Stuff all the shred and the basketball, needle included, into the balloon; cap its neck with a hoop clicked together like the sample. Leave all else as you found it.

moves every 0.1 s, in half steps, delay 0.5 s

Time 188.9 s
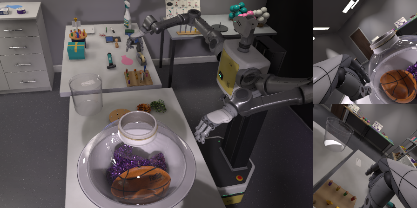C538 R474737714497600499402497478074t509491633i517612634m506551597r488547596e582688756 L557699452465591477576542549008t517462634i525438636m507437635r488436631e683649479

R505560506t501509501i500493501r500501498
R507582509t502511501i500490501
R507580509500502502500t502511500i500490500
R507560507t502509500i500490500
R506538503t502509500i500490500
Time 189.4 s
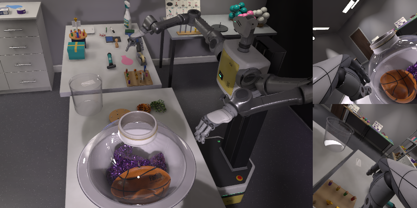C538 R474739714497600499402497478071t509492633i516611635m506547581r489543572e582689756 L557699451465591477576542549008t517462634i525438636m507437635r488436631e683649479

R504518500t502509500i500490500
Rt502510500i500489500
R502500500t502509500i500489500
Rt501509500i500489500
Rt501508500i500489500
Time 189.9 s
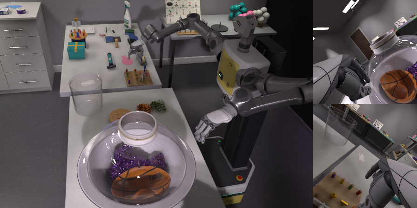C538 R476756716496600499402496479047t512508634i516595636m506547580r489543571e583696757 L557699452465591477576542549008t517462634i525438636m507437635r488436631e683649479

Rt501507500i500489500
Rt501508500i500489500
Rt502509500i500494500
Rt501504500
Rt501509498i502488497m500500499r500500499
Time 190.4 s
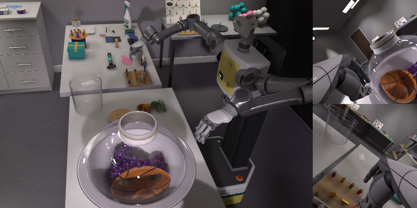C538 R476757716496600499402496479024t514522634i516578636m507547580r489543571e583697757 L557699452465591477576542549008t517462634i525438636m507437635r488436631e683649479

Rt500499500i500497500m500501500r499500500
Rt500502500r499500500
R502480500t500506499i500496499m500500499r500500499
R502444500t502519494i503482493m500500496r501500497
R502442500t500500501i500502500m500499500r501500500
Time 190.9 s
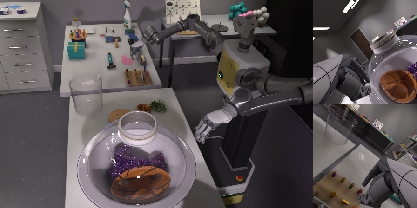C538 R476757716496600499402496479008t516532634i517567635m507547580r489543571e583697757 L557699452465591477576542549008t517462634i525438636m507437635r488436631e683649479

R504492498t499495502m500500502
R504548498m500500502r500500502
R502578500m500500501
R502584500
R502584500
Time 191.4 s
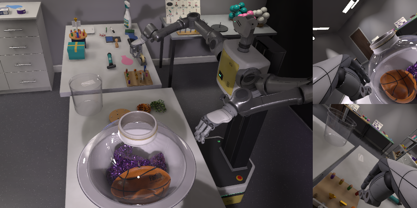C538 R476750716496600500402496479000t517542632i518555632m507547577r489543569e584692757 L557699452465591477576542549008t517462634i525438636m507437635r488436631e683649479

R504576498
R504566498
R502552500
R502534500
R502518500
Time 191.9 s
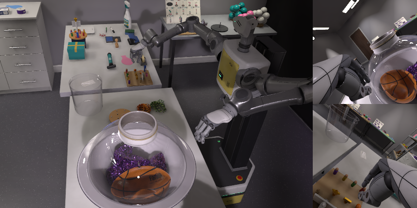C538 R476767716496600499402496479005t516535634i517565635m507547580r490543571e583704757 L557699452465591477576542549008t517462634i525438636m507437635r488436631e683649479

hold
hold
hold
R502516500
R502534500
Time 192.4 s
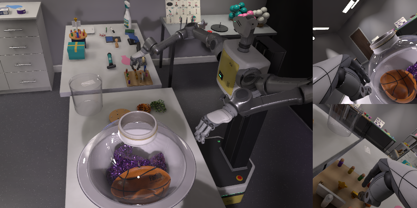C538 R476780716496600499402496479005t516535634i517565635m507547580r490543571e583713756 L557699452465591477576542549008t517462634i525438636m507437635r488436631e683649479

R502538500
R502528500500500500500
R502520500
R502510500
R502504500
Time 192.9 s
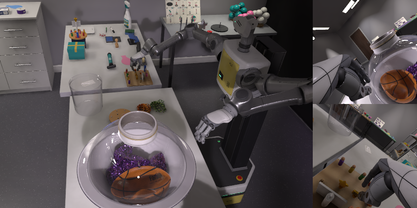C538 R476784716496600499402496479005t516535634i517565635m507547580r490543571e583716756 L557699451465591477576542549008t517462634i525438636m507437635r488436631e683649479

hold
hold
hold
Rt501504500i500498500
Rt501505500i500496500
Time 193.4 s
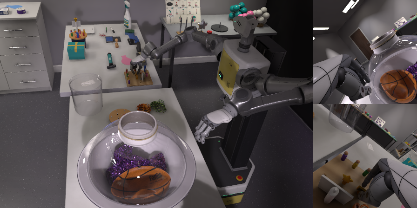C538 R476789716496600499402496479005t516535634i517565635m507547580r490543571e583720755 L557699452465591477576542549008t517462634i525438636m507437635r488436631e683649479

Rt501505500
Rt501505500i500496500
Rt501504500i501496500
Rt500499500i501496500
Rt500501499i500498500
Rt501511497i501491497m500500499r500500499
Rt503522492i503483492m500500496r500500497
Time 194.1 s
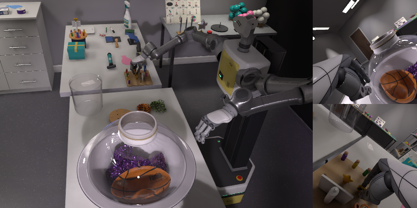C538 R476789716496600499402496479000t517539634i517562635m507547580r490543571e583720755 L557699452465591477576542549008t517462634i525438636m507437635r488436631e683649479

Rt503527489i504477489
Rt503526489m500500496r500500497
Rt503525489i504477489m500500497r500500497
Rt503525490m500500497r500500497
Rt503525489i503477489m500500497r500500497
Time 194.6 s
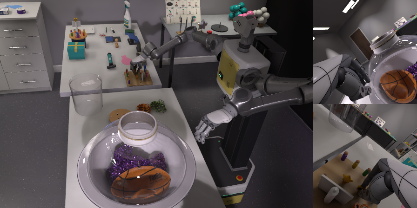C538 R476789716496600499402496479000t517541634i518559635m507547580r490543571e583720755 L557699452465591477576542549008t517462634i525438636m507437635r488436631e683649479

Rt503525489m500500497r500501497
R502488498t503525489m500500497r500501497
R502472498t503525489m500500497r500501497
R500444496t503525489m500500497
R501414494t503525490m500501497r500501498
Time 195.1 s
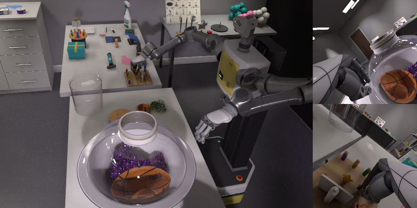C538 R476789716496600499402496479000t517542634i518558635m507547574r490543566e583720755 L557699452465591477576542549008t517462634i525438636m507437635r488436631e683649479

R494410471t503525490
R485432437t503525490m500501499r499502499
R478462408t503525489
R475484395t503524489e439544463
R473496389t503524489
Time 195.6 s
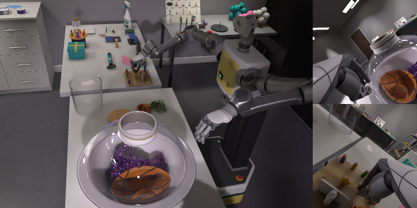C538 R476781715496600499402496479000t517543634i518559635m507547569r490545561e582713756 L557699452465591477576542549008t517462634i525438636m507437635r488436631e683649479

R473498389t503524489
R475498391t503524490
R475496391t503524490
R473498391t503524490
R473498391t504524490
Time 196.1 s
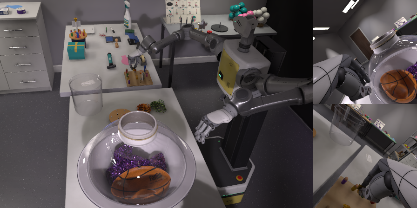C538 R471769695496600499402496479000t517543634i518559635m507548568r489547560e570719749 L557699451465591477576542549008t517462634i525438636m507437635r488436631e682649479

R475498391t504524490
R475498391t504524490
R475498393t504524490
R473498393t504524490e445512411
R473498391t504524490e448508407
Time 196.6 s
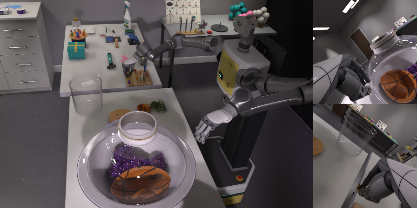C538 R463769667497600499402496479000t517543634i518559635m507548568r489547560e552731732 L557699451465591477576542549008t517462634i525438636m507437635r488436631e683649479

R475498391t504524490e454508404
R475498393t504524490e458504402
R475496393t504524490
R475498393t504524490
R475498393t504524490
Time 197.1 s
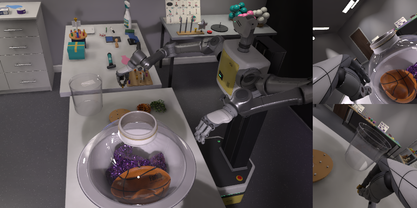C538 R455769638497600500402497479000t517543634i518559635m507548568r489547560e537735709 L557699451465591477576542549008t517462634i525438636m507437635r488436631e683649480

R475506397
R476518406
R480538426
R488558455
R496560482e509518471
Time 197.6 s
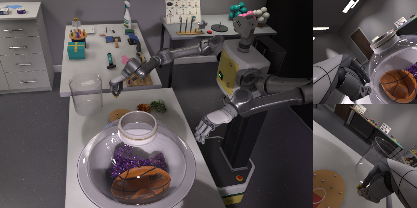C538 R448769609497600500402497479000t517543634i518559635m507548568r489547560e528735682 L557699451465591477576542549008t517462634i525438636m507437635r488436631e683649480

R500544498
R502524504
R502510504
hold
hold
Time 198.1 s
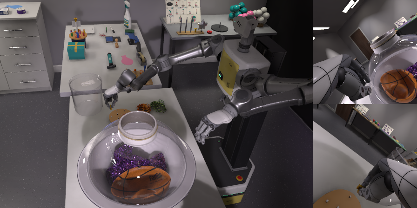C538 R443778589497600500402497479000t517543634i518559635m507548568r489547560e527736663 L557699451465591477576542549008t517462634i525438636m507437635r488436631e683649480

R502498504 L502498502
R503508506500502502500
R507524507500502504500
R509532507498502504500
R506524505
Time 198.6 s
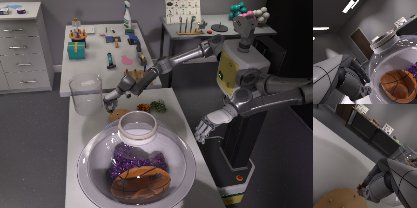C538 R443783589496600499402496479000t517543634i518559635m507548568r489547560e528737663 L557699451465591477576542549008t517462634i525438636m507437635r488436631e683649480

R502512502
R502508502
R502508504
hold
hold
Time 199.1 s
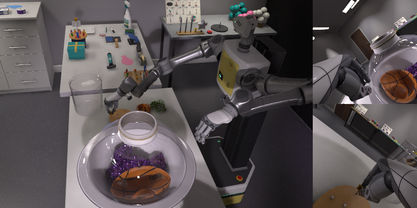C538 R444788590494600499402494481000t517543634i518559635m507548568r489547560e530741664 L557699451465591477576542549008t517462634i525438636m507437635r488436631e683649480

hold
hold
hold
R500496504
hold
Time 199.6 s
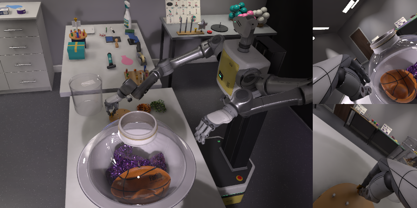C538 R444790590494600499402494481000t517543634i518559635m507548568r489547560e530742664 L557699451465591477576542549008t517462634i525438636m507437635r488436631e683649480

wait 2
R502506502t506532484i506469483
R502514502t506534483i506468482
R502518502i506467481
R502522504t507534482
R502526504
R502530504
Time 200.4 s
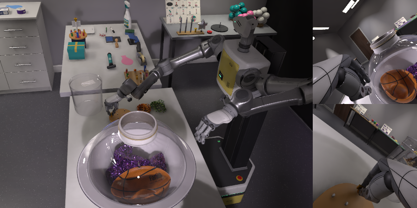C538 R443790590494600499402494481000t517543634i518559635m507548568r489547560e530742664 L557699451465591477576542549008t517462634i525438636m507437635r488436631e683649480

Rt504534482
Rt504534483
Rt504534483
Rt504534483
R504526504502502498500t504534483
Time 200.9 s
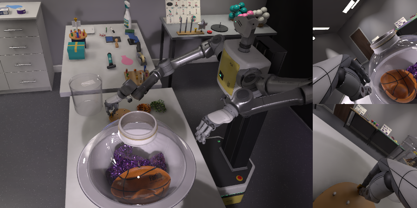C538 R443791590493600498402493480000t517544634i518559635m507548568r489547560e530743663 L558699451465591477576542549008t517462634i525438636m507437635r488436631e683649479

R504514504t504534483
R504502504t504534483
R502494502t504534482
R502490502t504534482
Rt504535482
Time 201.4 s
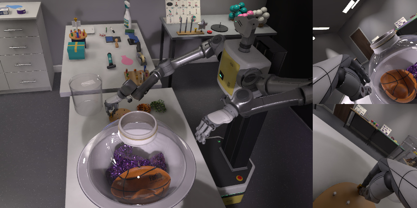C538 R443791590493600498402493480000t517544634i518559635m507548568r489547560e530743663 L558699451465591477576542549008t517462634i525438636m507437635r488436631e682649479

R504490502t504535482
R504494502t504535482
Rt504535482
Rt503527488i504475488
R502502502t501510497i501491497
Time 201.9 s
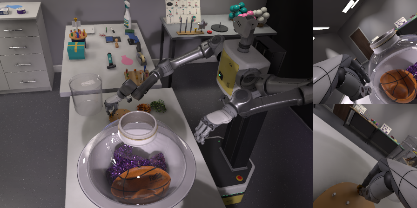C538 R443791590494600499402494481000t517543634i518558635m507548568r489547560e530743663 L557699451465591477576542549008t517462634i525438636m507437635r488436631e683649480

R502504502t500499500i500501500
hold
hold
Rt500500499i500500499
Rt500498499i500502499
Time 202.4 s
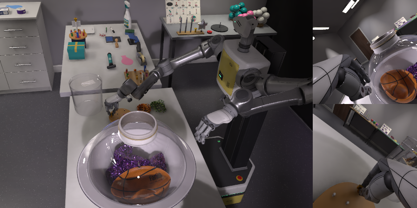C538 R443790590494600499402494481000t517543634i518559635m507548568r489547560e530743663 L557699451465591477576542549008t517462634i525438636m507437635r488436631e683649480

Rt499494500i499506500m500499503r500499503
R502498502t499494500i498507500m500497505r501497506
Rt500496501i499504501m500499507r501497507
Rm500500504r500498507
R502490502t500497500i500502500m500500503r500500505
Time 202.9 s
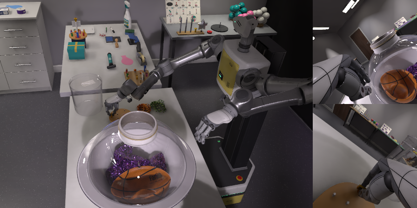C538 R443791590494600499402494481000t517540634i518561635m507548568r489547560e530743663 L557699451465591477576542549008t517462634i525438636m507437635r488436631e683649480

R502452504t499494500i499505500m500500502e487476509
R503414512t499492500i499508500m500500502r500500502
R509402535m500500502
R515412560m500500502
R519442588500498498500m500500502
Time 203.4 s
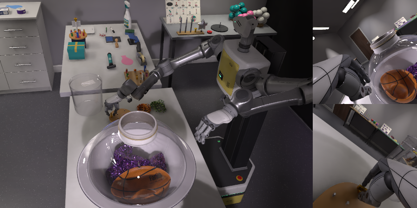C538 R444790590494600499402494481007t516534634i517567636m507547575r489543569e530743663 L557699451465591477576542549008t517462634i525438636m507437635r488436631e683649480

R521472604m500500502e510494595
R522492612m500501502e521500602
R524496613e526500599
R524498615
R524498615
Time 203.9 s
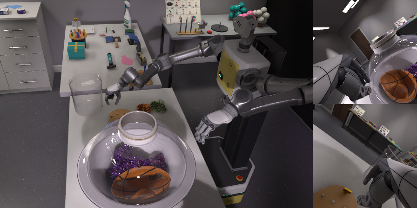C538 R446770601493600499402493481018t515526634i516575636m507546578r489543571e528736677 L557699451465591477576542549008t517462634i525438636m507437635r488436631e683649480

R524500615
R524500615500500496500
R524500613
R524498613e549476585
R524500613e551470583
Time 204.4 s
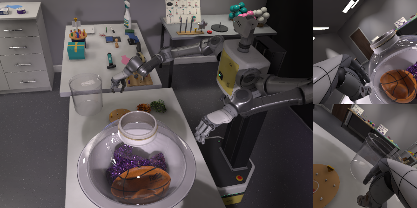C538 R452769630493600499402493480019t515526634i516576636m507547580r489543571e536736704 L557699451465591477576542549008t517462634i525438636m507437635r488436631e683649480

R524498613
R525500611
R525498611
R524498613
R525498611
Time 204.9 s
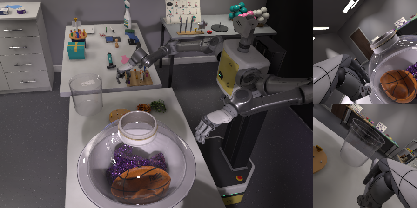C538 R458769659495600499402494480019t515526634i516576636m507547580r489543571e549732727 L557699451465591477576542549008t517462634i525438636m507437635r488436631e683649480

R525500611500498498500
R525500611
R525498611
R525498609
R525502609
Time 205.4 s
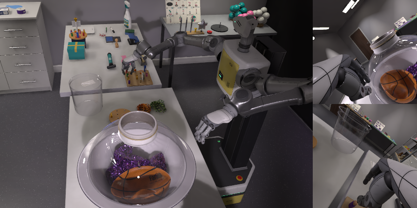C538 R465769688495600499402495480019t515526634i516576636m507547580r489543571e565722745 L557699451465591477576542549008t517462634i525438636m507437635r488436631e683649480

R523508602e536448521
R517530578
R510548547
R506548521
R503532508
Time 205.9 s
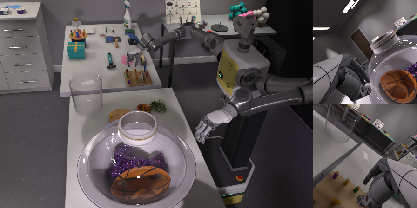C538 R471770716496600499402495479019t515526634i516576636m507547580r489543571e579709755 L557699451465591477576542549008t517462634i525438636m507437635r488436631e683649479

R502514500
hold
hold
hold
hold
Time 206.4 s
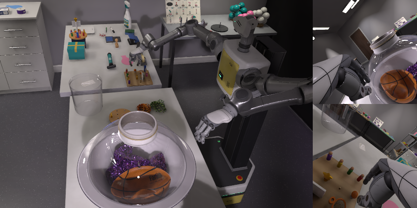C538 R473779728496600499402496479019t515526634i516576636m507547580r489543571e583708757 L557699452465591477576542549008t517462634i525438636m507437635r488436631e683649479

hold
R502498498
hold
R502498498
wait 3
R502518498
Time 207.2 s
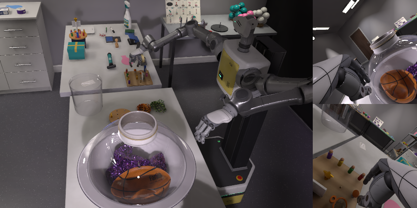C538 R473780728496600499402496479019t515526634i516576636m507547580r489543571e583709757 L557699451465591477576542549008t517462634i525438636m507437635r488436631e683649479

R504538496
R504540496
R502524498
R502510498
hold
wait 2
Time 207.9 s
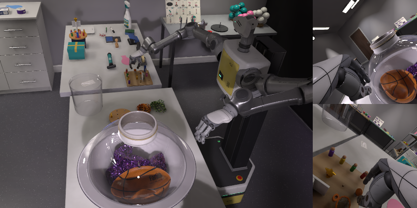C538 R474786728496600499402496479019t515526634i516576636m507547580r489543571e583713756 L557699451465591477576542549008t517462634i525438636m507437635r488436631e683649479

Rt501504500i500496500
Rt501506500i500494500
Ri500494500
Rt501504500i501494500
Rt501504500i501494500
Rt501504500i501494500
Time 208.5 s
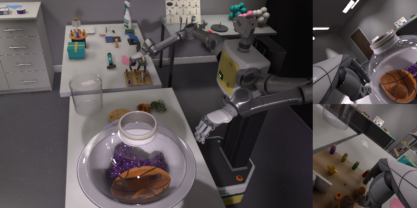C538 R474787727496600499402496479018t515527634i516575636m507547580r489543571e582715756 L557699451465591477576542549008t517462634i525438636m507437635r488436631e683649479

Rt500499500i500494500
Rt500505498i500494498
Rt501516495i502485494m500500497r500500497
Rt503526491i504479491
Rt503527490i504477490m500500496r500500497
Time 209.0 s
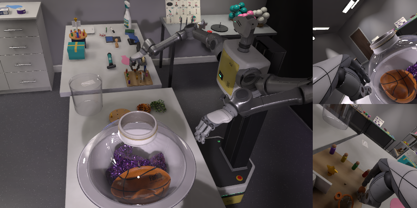C538 R474787727496600499402496479008t516533635i517566636m507547580r489543571e582715756 L557699451465591477576542549008t517462634i525438636m507437635r488436631e683649479

Rt503527490m500500497r500500497
Rt502526491m500500497r500500497
Rt502526491m500500497r500500497
Rt502526491i504477490m500500497r500501497
R502490500t502525490m500500497r500501497
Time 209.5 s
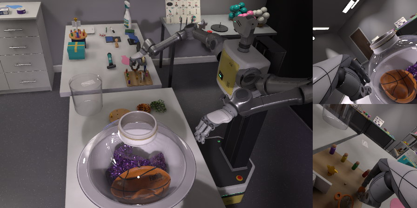C538 R474787727496600499402496479005t516534634i517563635m507548577r489543568e582715756 L557699451465591477576542549008t517462634i525438636m507437635r488436631e683649479

R502472500t502525491m500500497r500501497
R500444496t502525491m500500497r500501497
R501412492t503525491m500500497
R499408468500496500500t503525491m500501497r500501499
R494430431500492498500t503525491r500502499
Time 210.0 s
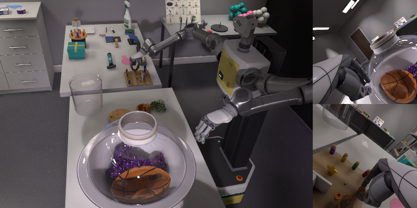C538 R474787728496600499402496479004t516535634i519563635m507548572r489544564e583714756 L557699451465591477576542549008t517462634i525438636m507437635r488436631e683649479

R488462403500490498500t503525491
R485484390500488500500t503525491
R486496388500488500500t503525491
R488498389498488500500t503525491
R488498387498488500500t504525491
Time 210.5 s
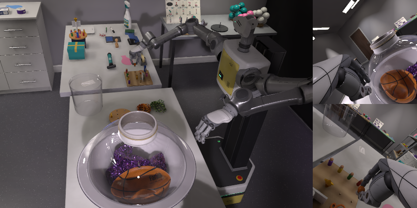C538 R473769720496600499403496477005t516535634i520563635m507549568r489546561e581705756 L557699451465591477576542549008t517462634i525438636m507437635r488436631e683649479

R488498387500488502500
R488498387500488502500
R488496387500488500500
R488498389500488500500
R488498389498488502500
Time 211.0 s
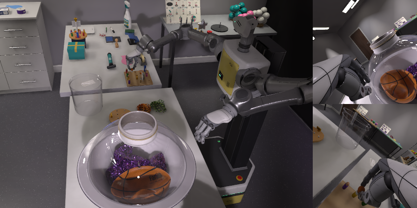C538 R469768691497600499406496467005t516535634i520564635m507549568r489547560e569716749 L557699451465591477576542549008t517462634i525438636m507437635r488436631e683649479

R488498389498488502500e442524433
R488498389500488500500
R488498389500486500500
R488498389500488500500
R488496389500488502500
